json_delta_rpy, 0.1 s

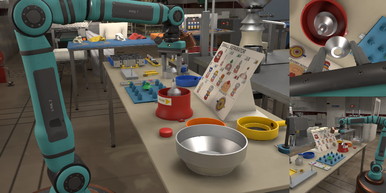R 551 -30 179, 0 1 -100, -41 91 1, 57. Camera -234 -986 445, 53 79 -30, 83 -56 -3

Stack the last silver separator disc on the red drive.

{"arm": {"position": {"x": -4.3, "y": -9.9, "z": -2.9}, "grip": 0.47}}
